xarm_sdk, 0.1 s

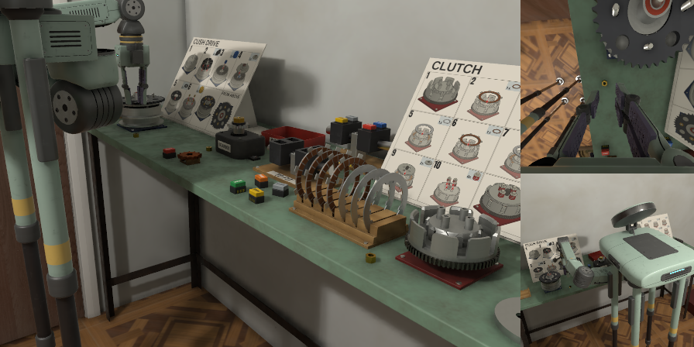R 467 328 115, 0 1 -100, 100 -7 0, 27. Base. Camera -90 -1032 356, 57 76 -31, 81 -59 1
arm.set_servo_cartesian([466.7, 327.8, 115.1, 180.0, -0.8, 86.0])
arm.set_gripper_position(189)
base.move(0.0, 0.0, 0.0)

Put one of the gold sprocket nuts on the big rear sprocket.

arm.set_servo_cartesian([460.4, 322.1, 73.4, 180.6, -0.2, 89.0])
